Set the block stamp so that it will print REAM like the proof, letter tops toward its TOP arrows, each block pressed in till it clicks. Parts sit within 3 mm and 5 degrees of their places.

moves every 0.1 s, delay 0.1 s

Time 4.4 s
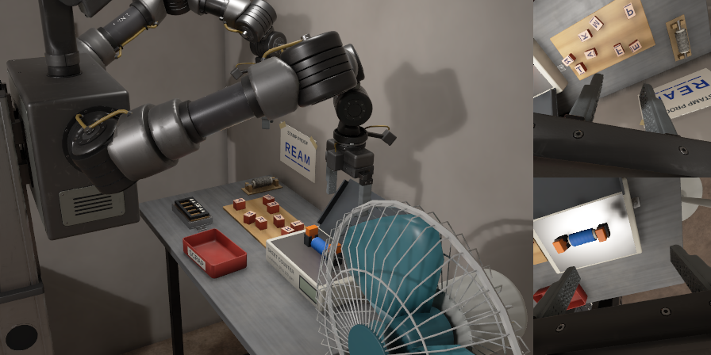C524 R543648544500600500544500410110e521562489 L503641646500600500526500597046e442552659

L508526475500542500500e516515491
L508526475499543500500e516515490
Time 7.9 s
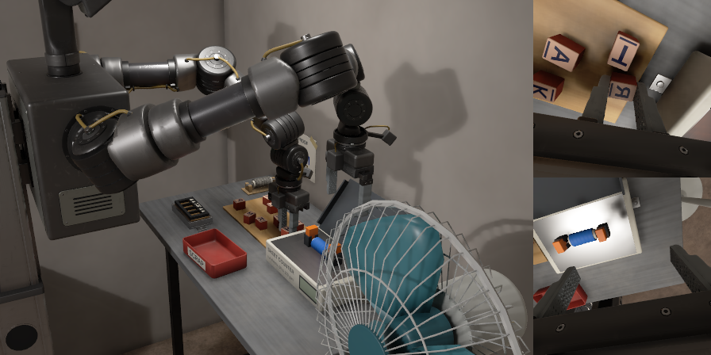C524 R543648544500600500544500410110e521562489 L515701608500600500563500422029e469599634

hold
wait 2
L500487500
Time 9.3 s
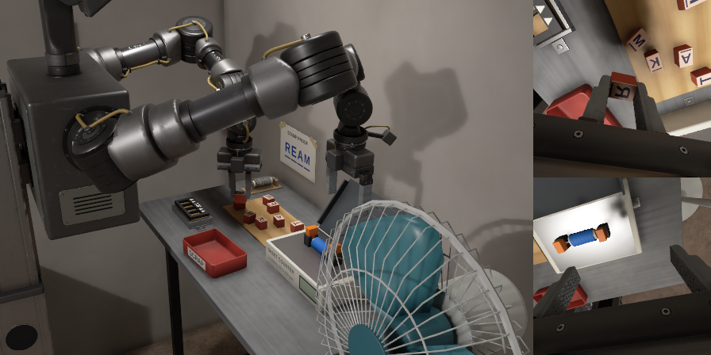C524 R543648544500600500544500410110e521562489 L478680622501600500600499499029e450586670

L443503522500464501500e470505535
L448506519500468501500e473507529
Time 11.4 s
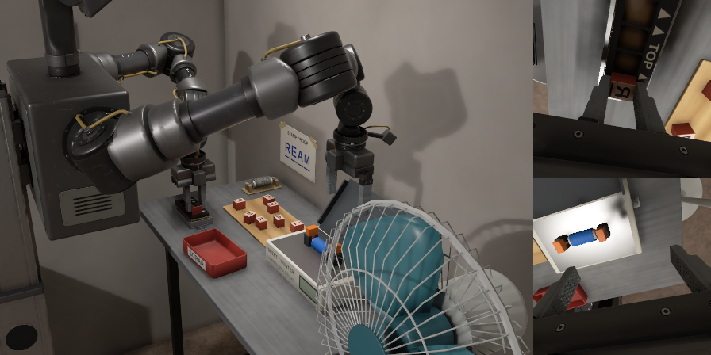C524 R543648544500600500544500410110e521562489 L452696632500600500588500548029e437600684

hold
hold
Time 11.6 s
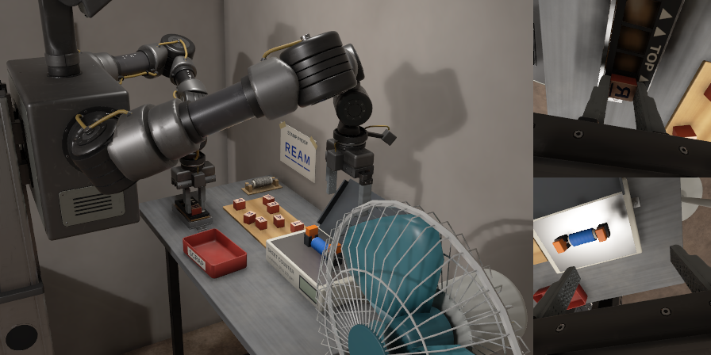C524 R543648544500600500544500410110e521562489 L452697632500600500588500548029e437601684

hold
L500505500
L500509500
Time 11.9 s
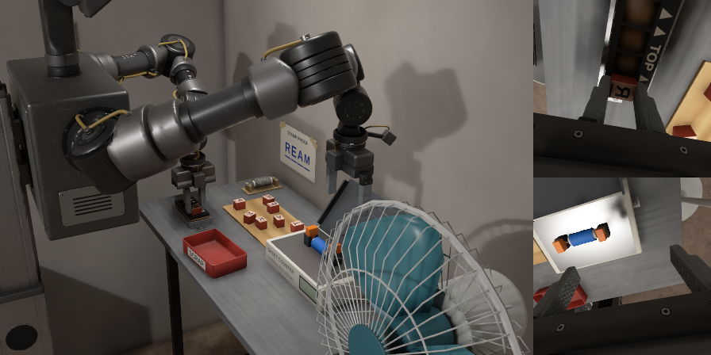C524 R543648544500600500544500410110e521562489 L452697632500600500588500548029e437601684

L500512500
L500513500500500500500
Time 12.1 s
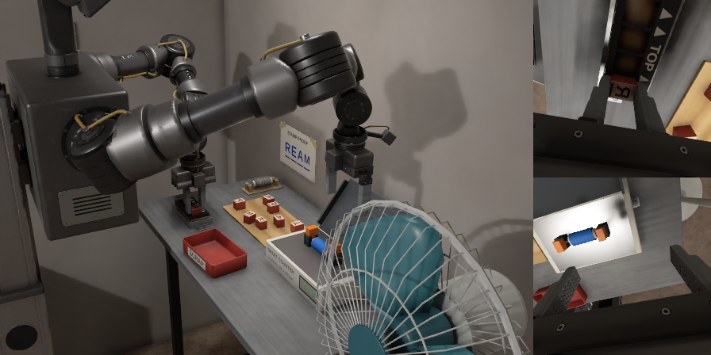C524 R543648544500600500544500410110e521562489 L452697632500600500588500548029e437601684

L500514500
hold
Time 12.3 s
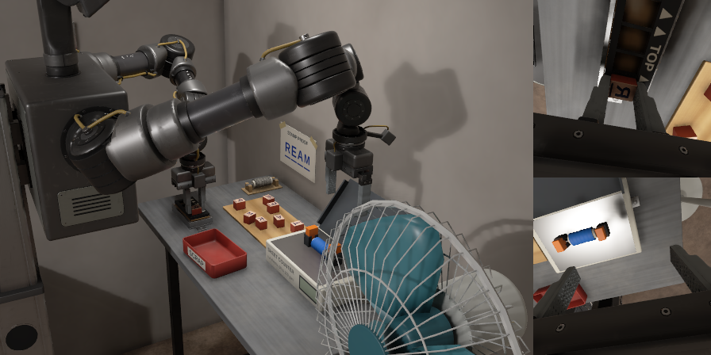C524 R543648544500600500544500410110e521562489 L452697632500600500588499548029e437602684

hold
L500510500
L500506500
L500504500
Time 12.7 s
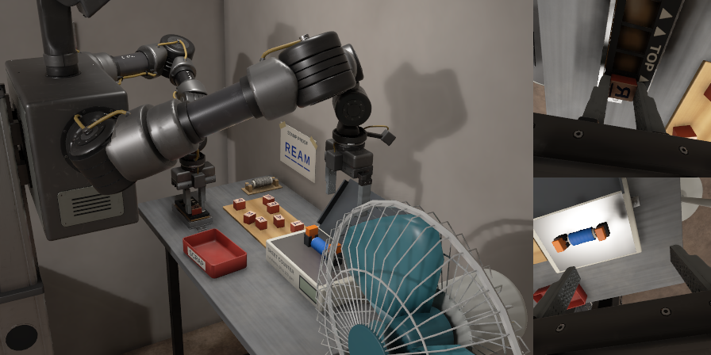C524 R543648544500600500544500410110e521562489 L452697632500600500588499548029e437602684

L500502500500500500515
L500501500
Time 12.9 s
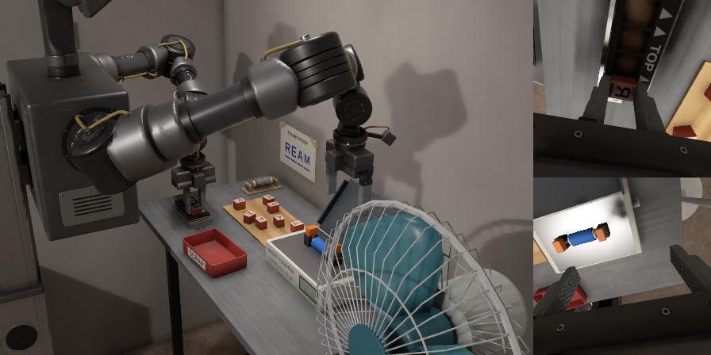C524 R543648544500600500544500410110e521562489 L452697632500600500588500548029e437602684

hold
hold
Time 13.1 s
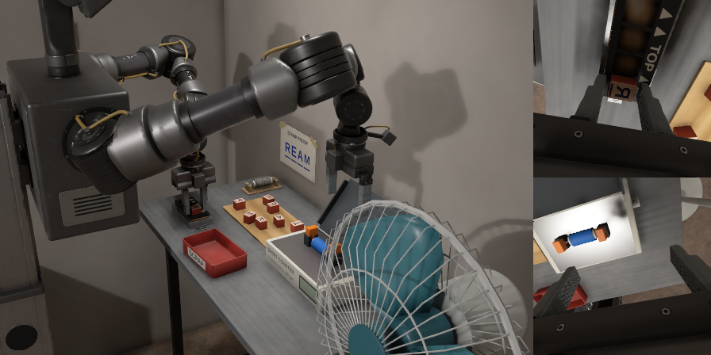C524 R543648544500600500544500410110e521562489 L452697632500600500588500548044e437602684

hold
hold
L500487500
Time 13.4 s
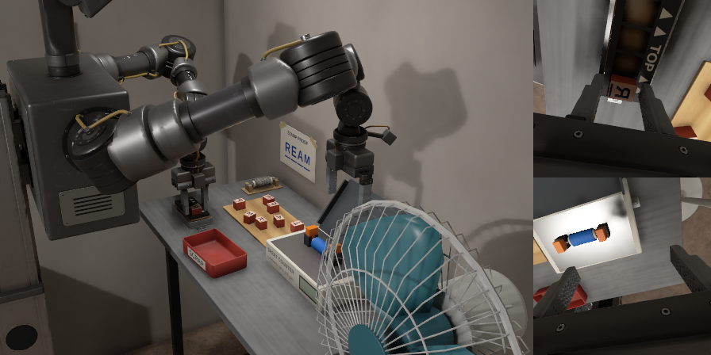C524 R543648544500600500544500410110e521562489 L452697632500600500588499548044e437602684

L503474501500502500494e498475502
L514465506500513500500e495467503
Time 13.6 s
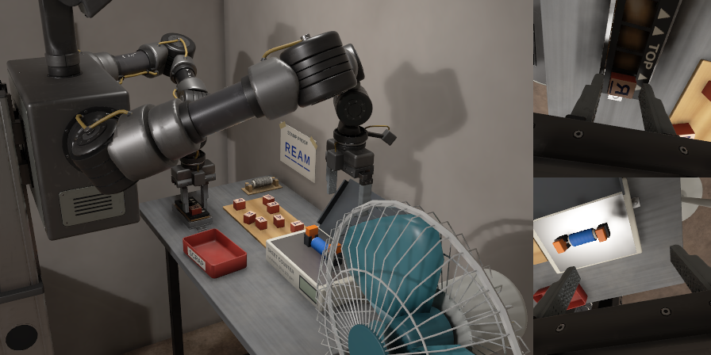C524 R543648545500600500544500410110e521562489 L452694632500600500588499548044e437600684

L526464512500525500500e493467503
L538473519500534500500e494476502
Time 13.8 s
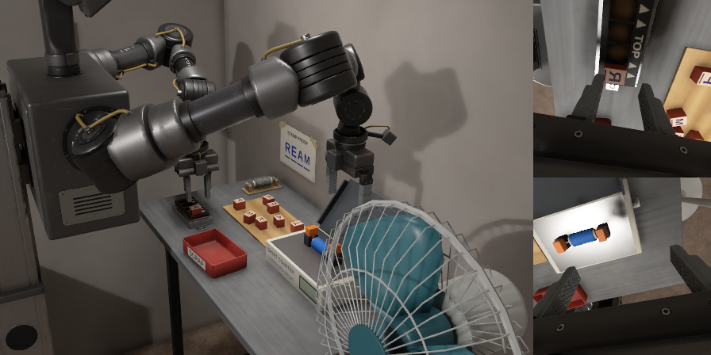C524 R543648544500600500544500410110e521562489 L458684634501600500595499531038e435590685

L546485523500539500500e499485499
L550495524500541500500e506494494
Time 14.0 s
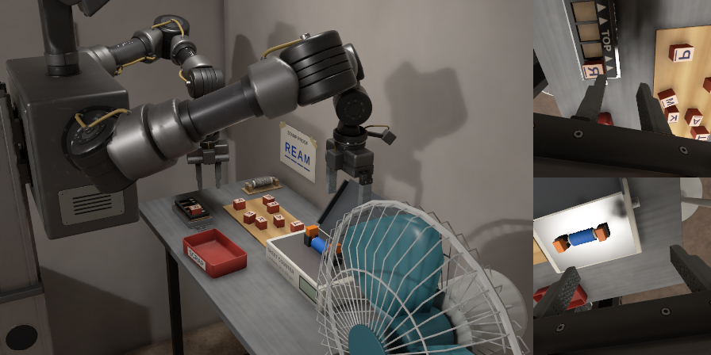C524 R543648544500600500544500410110e521562489 L464681638501600500599499512038e435588685

L551498524500541500500e512495489
L551501524500541500500e516495485
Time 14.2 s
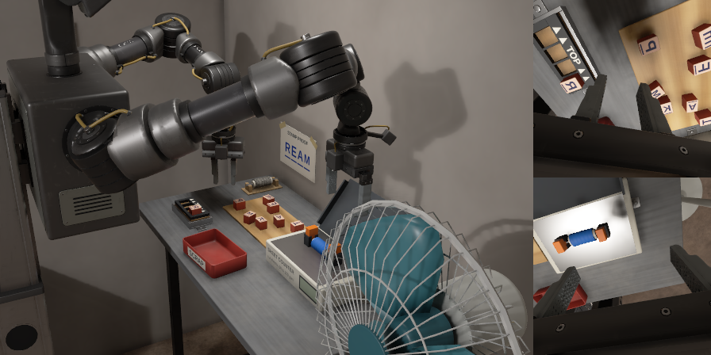C524 R543648545500600500544500410110e521562489 L477680644500600499597500476038e437586682

L551502525500542499500
L550508524501540499500
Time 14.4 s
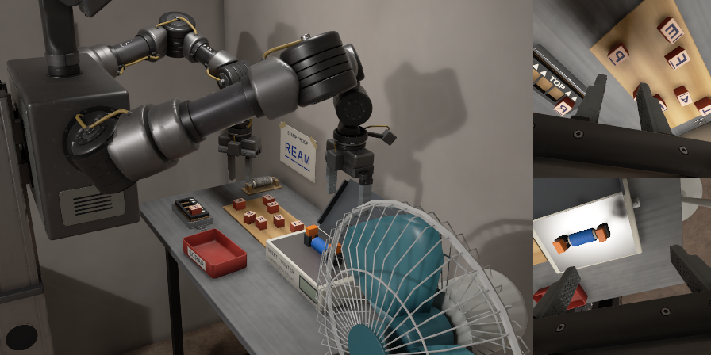C524 R543648544500600500544500410110e521562489 L486681648500600499589500454038e439585681

L546515522501536499500
L532521515501524499500
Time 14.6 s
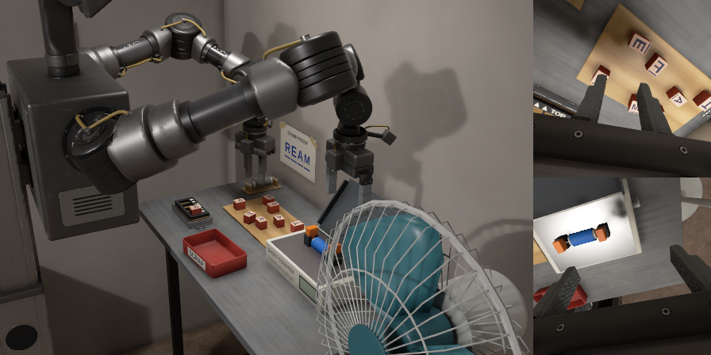C524 R543648544500600500544500410110e521562489 L496682653500600499573500432038e444585676

L518522508501511499500
L506517503
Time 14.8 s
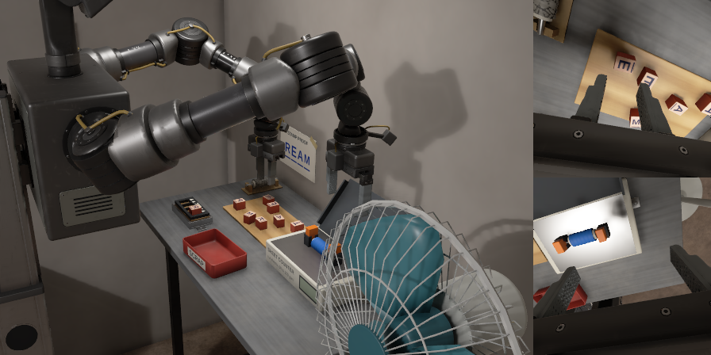C524 R544648544500600500544500410110e521562489 L502688656500600499562500421038e449590671

L501510501500501500500
hold
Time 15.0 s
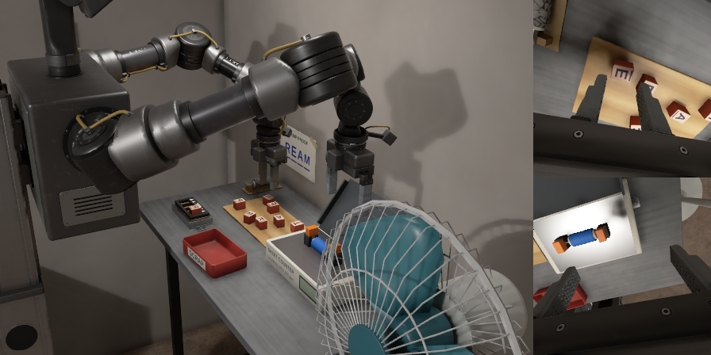C524 R543648544500600500544500410110e521562489 L503690656500600500561500421038e450591671

hold
hold
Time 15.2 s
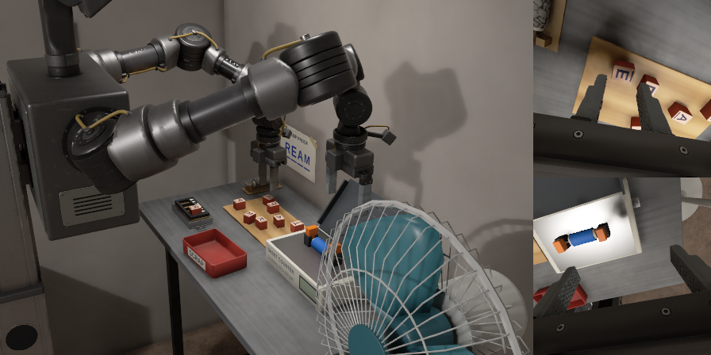C524 R543648544500600500544500410110e521562489 L503690656500600499561500421038e450592670

L501506500
L501513500501500499500
L501518500
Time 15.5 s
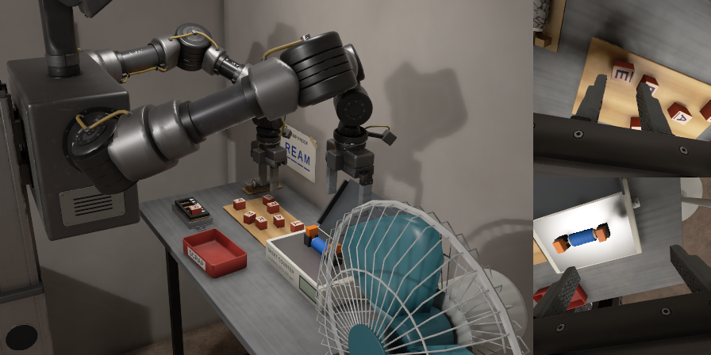C524 R543648544500600500544500410110e521562489 L503691656500600499561500421038e450592670

L501520500500501500500
L500518500500501500500
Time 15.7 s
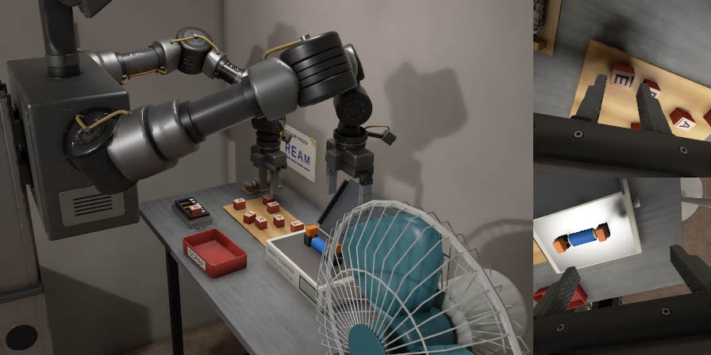C524 R543648544500600500544500410110e521562489 L503695656500600500561500421038e451595670

L499516500
L500509500
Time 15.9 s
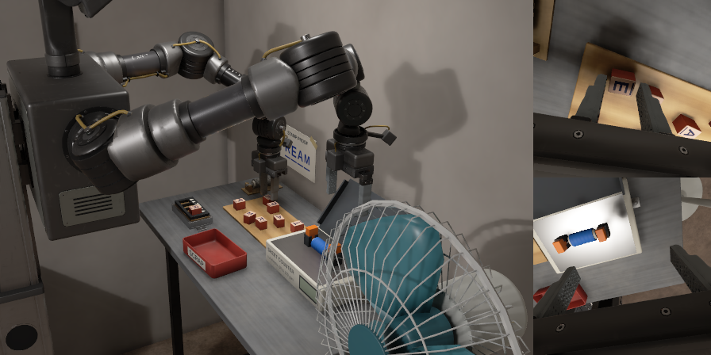C524 R543648544500600500544500410110e521562489 L503699656500600500560500420038e451599669

hold
hold
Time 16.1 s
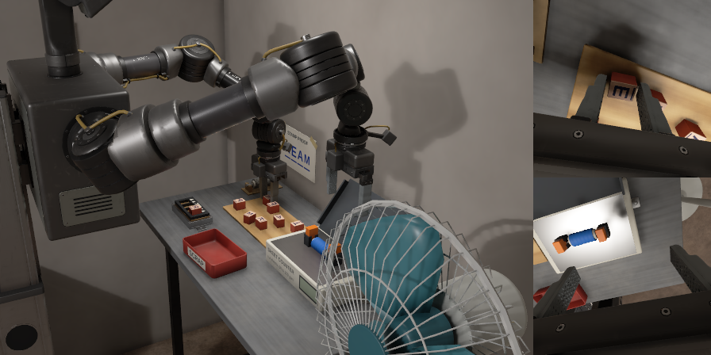C524 R543648544500600500544500410110e521562489 L503701656500600500560500420038e452599669

L500499500500500500462
hold
hold
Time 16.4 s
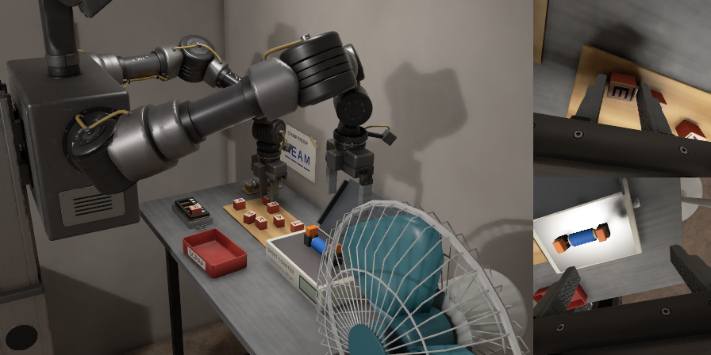C524 R543648544500600500544500410110e521562489 L503701656500600500560500420038e452599669

L499500500
hold
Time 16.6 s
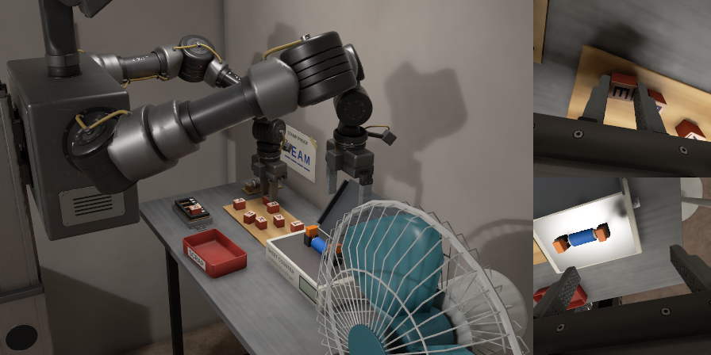C524 R543648544500600500544500410110e521562489 L503701656500600500560500420029e452599669

hold
L500500500
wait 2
L500487500
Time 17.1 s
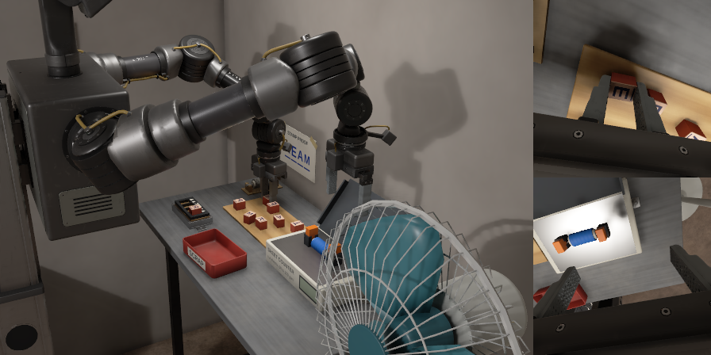C524 R543648544500600500544500410110e521562489 L503701656500600500560500420029e452599669

L498472499500502500500
L491460497500511500500e491464507
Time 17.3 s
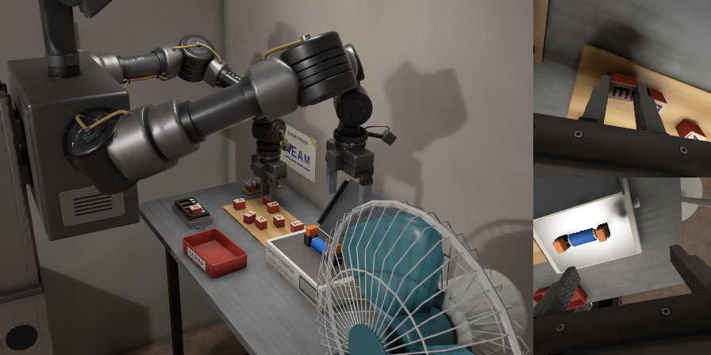C524 R543648545500600500544500410110e521562489 L503698657501600500560500420029e451595670

L481457493500523500500e486459510
L469464489500534500500
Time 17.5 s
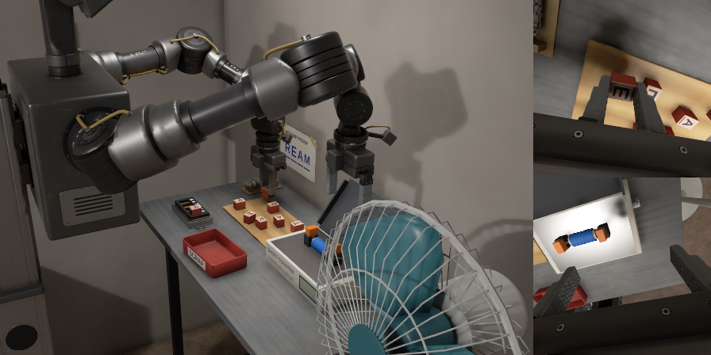C524 R543648545500600500544500410110e521562489 L502692656501600500555500417029e450591671

L460478486500539501500
L455490485500542501500
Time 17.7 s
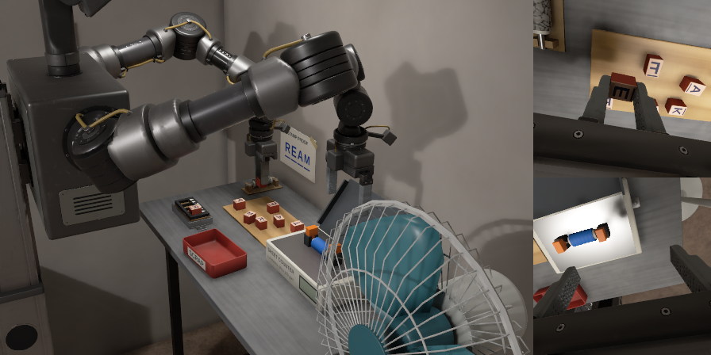C524 R543648544500600500544500410110e521562489 L494682653501600501527500404029e443581676

L454496485500543501500
L453499484500543501500
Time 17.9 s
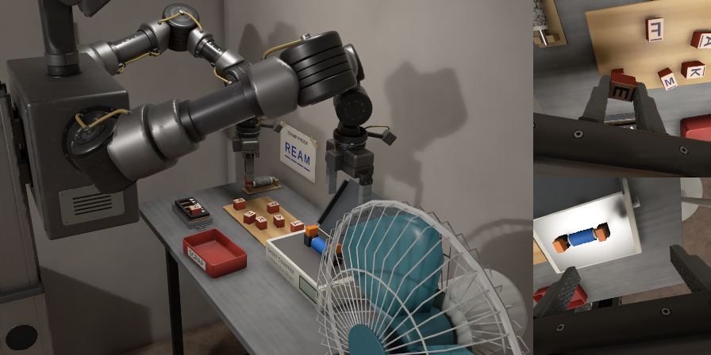C524 R543648544500600500544500410110e521562489 L487681651501600501505501400029e441579677

L454500484500542501500e484501514
L453501483500542501500
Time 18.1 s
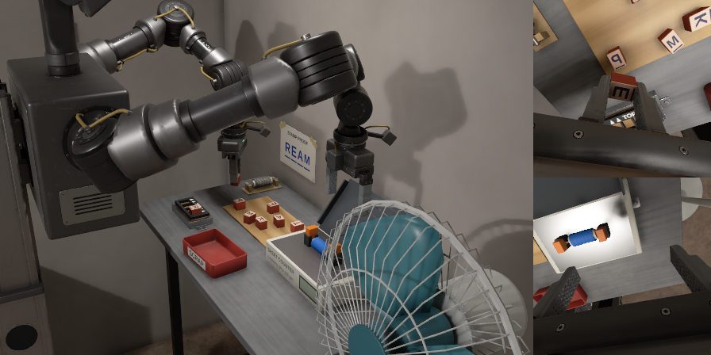C524 R543648544500600500544500410110e521562489 L475680647501600501467501406029e436577681

L454502484500542501500
L457505486500538501500
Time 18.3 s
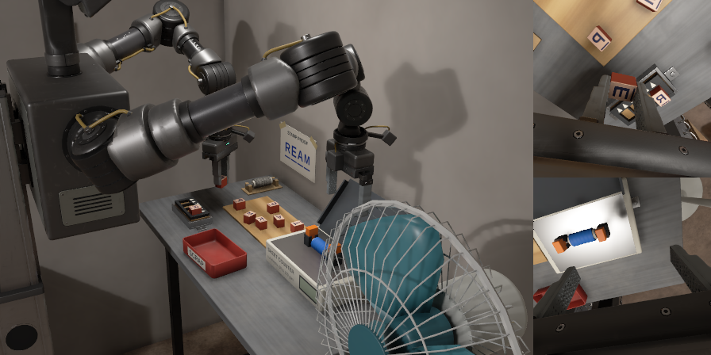C524 R543648544500600500544500410110e521562489 L467681644501600501446501416029e434577683

L461509487499533501500
L471512489499522501500
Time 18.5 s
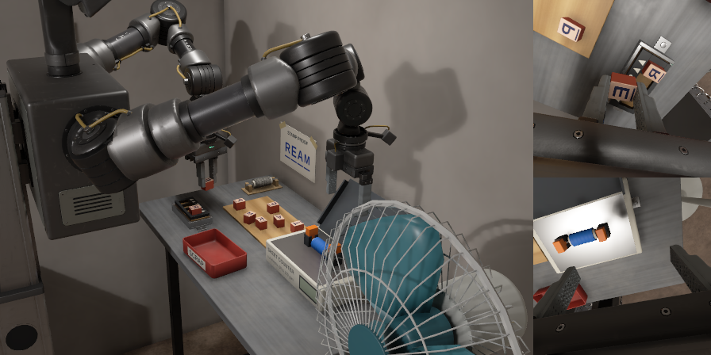C524 R543648544500600500544500410110e521562489 L456682640500600501421501439029e432579685

L481513493500511500500
L491512497
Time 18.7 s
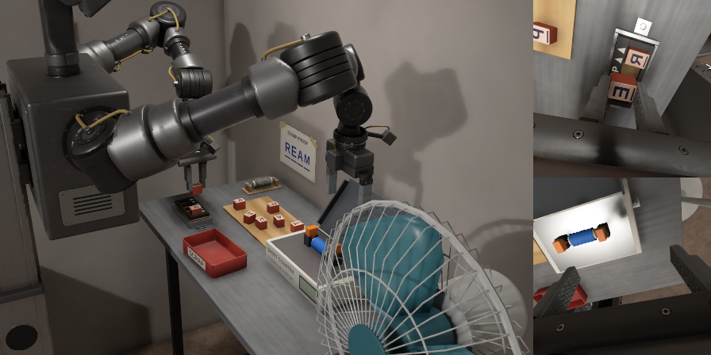C524 R543648544500600500544500410110e521562489 L452684638500600500414500449029e432580685

L496511499500501500500
L499508500e500514502
